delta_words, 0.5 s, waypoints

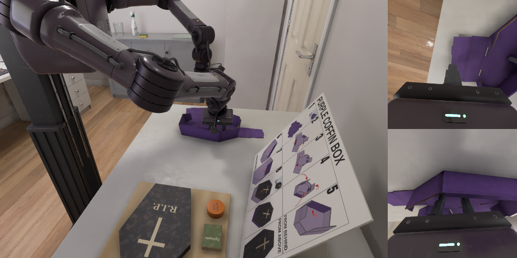R 87 502 786, 7 88 47, -99 1 13, 38. L 30 455 970, 0 100 0, 5 0 -100, 0. Base. Camera 1320, -1 54 84, 100 2 0

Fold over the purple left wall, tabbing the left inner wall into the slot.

R left 1 down 9 tipaway 0 L down 49 away 14 tipaway 0 B500500500
